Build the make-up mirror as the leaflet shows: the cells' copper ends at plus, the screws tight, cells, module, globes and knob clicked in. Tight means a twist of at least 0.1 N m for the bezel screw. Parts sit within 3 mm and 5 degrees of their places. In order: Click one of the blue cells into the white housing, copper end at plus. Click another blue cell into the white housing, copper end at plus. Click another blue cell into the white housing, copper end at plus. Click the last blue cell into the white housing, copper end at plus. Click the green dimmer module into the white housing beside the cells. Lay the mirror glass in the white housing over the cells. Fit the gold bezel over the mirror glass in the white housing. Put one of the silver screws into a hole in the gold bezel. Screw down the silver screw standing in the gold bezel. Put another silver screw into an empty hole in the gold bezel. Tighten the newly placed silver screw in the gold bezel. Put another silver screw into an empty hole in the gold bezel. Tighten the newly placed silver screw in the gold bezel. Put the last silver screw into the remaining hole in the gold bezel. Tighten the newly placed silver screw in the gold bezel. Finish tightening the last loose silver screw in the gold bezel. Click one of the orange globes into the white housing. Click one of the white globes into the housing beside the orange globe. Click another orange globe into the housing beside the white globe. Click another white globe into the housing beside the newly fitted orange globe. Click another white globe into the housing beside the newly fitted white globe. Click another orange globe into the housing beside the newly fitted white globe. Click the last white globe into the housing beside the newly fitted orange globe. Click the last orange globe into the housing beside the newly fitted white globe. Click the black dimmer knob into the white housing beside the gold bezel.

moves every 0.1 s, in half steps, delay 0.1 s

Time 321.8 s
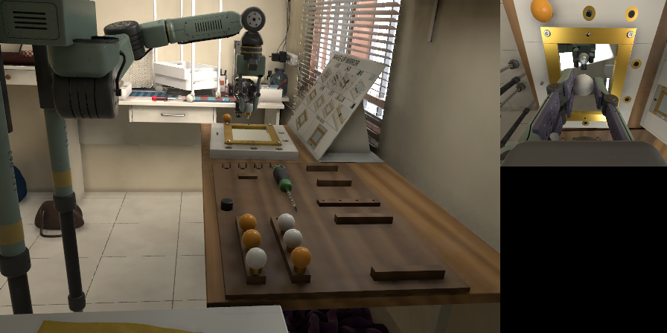C520 R501565572500600499600500508027e415522552

R504510596502502498500
R504528564
R503542529
R503532507
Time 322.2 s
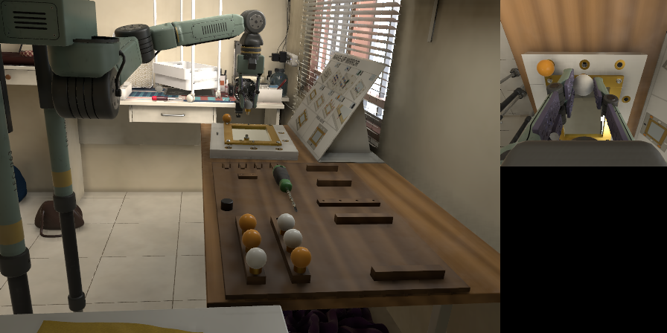C520 R501568591500600499600500507027e422524553

hold
hold
hold
R502512500
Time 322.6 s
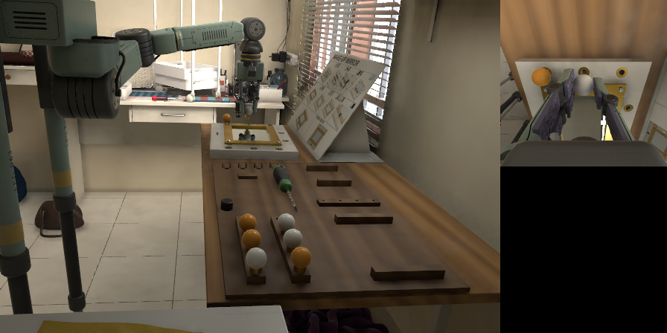C520 R502572592501600500600499507027e421526553

R502524500
R502524498
R502516498
R500514500
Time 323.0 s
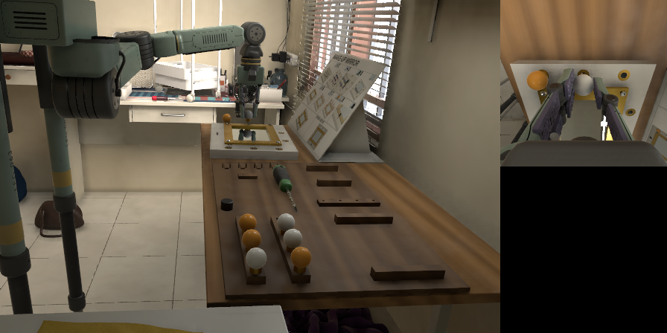C520 R502575592500600500600500507027e421527553

R500516500
R500520500
R500522500
R500528500
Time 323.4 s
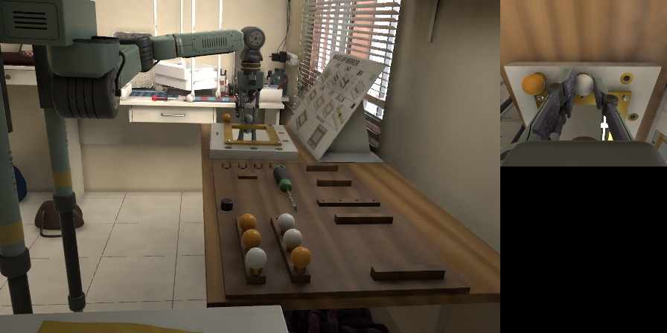C520 R502578592501600500600499507027e421529554

R500536500
hold
R502536500
hold
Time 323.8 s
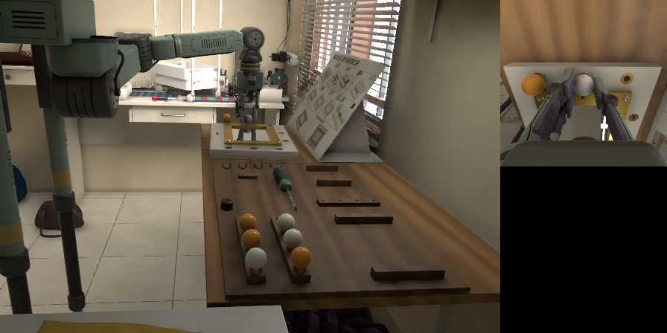C520 R502579592501600501600499507027e421529554

hold
R502520500
R502506500498500502513
R500504500
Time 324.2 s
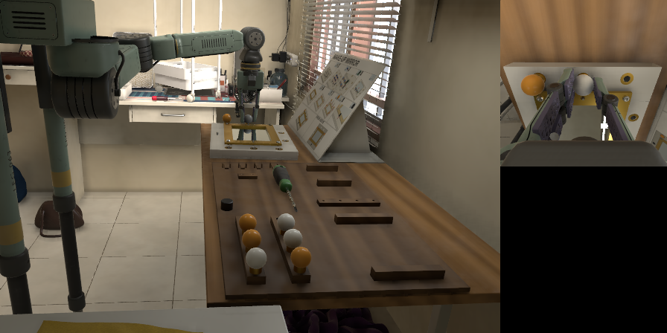C520 R502579592501600500600499507027e421529554

hold
hold
R500498500
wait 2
R500466498
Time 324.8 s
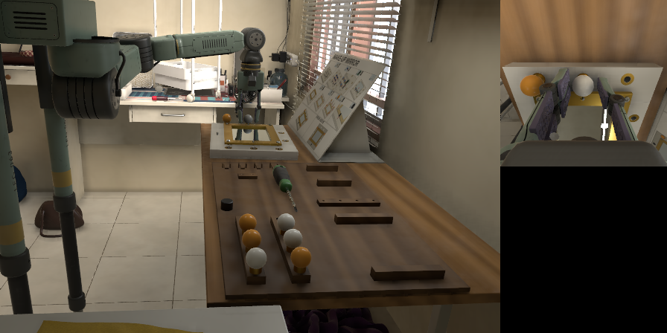C520 R502579592500600500600500507040e421529554

R500436492
R500436457
R501460421
R501480398
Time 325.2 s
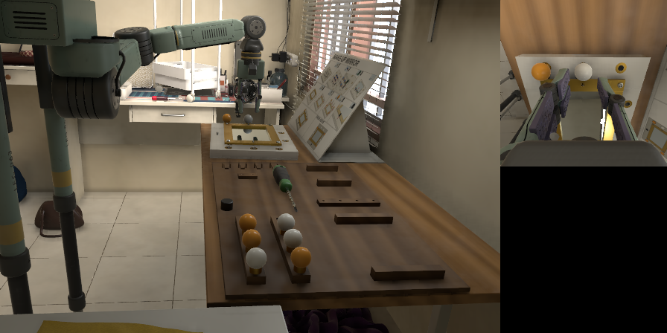C520 R502569588501600500600499507040e420524553

R501494390500498500500
R499500388
R501502390
R500502386
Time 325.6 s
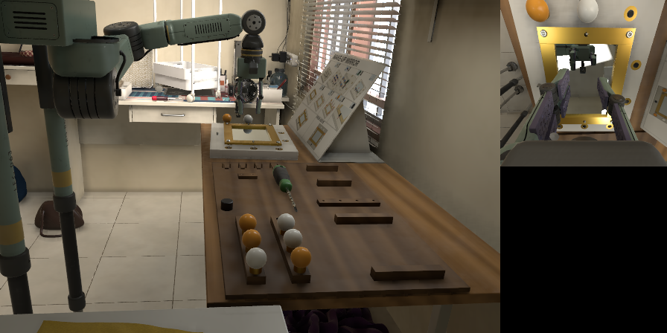C520 R502567566501600501600499508040e414522552

R502500386498498502500
R502500386
R502502384
R502500386
